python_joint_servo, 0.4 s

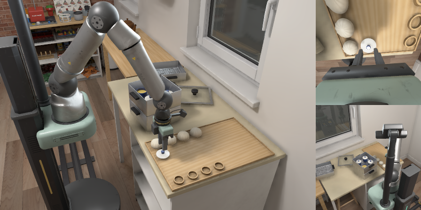R joints 47 34 9 120 -11 27 -30, 380 -276 72, 0 0 -100, 1 -100 0, 33. Torso joints 493. Base. Camera 52 -1066 837, 30 78 -55, 93 -37 -1
arm.servo_j([0.812, 0.591, 0.155, 2.090, -0.193, 0.472, -0.520])
arm.gripper.move(0.033)
torso.move(0.493)
base.move(0.000, 0.000, 0.000)

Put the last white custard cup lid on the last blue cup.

arm.servo_j([0.791, 0.663, 0.129, 2.082, -0.205, 0.406, -0.500])
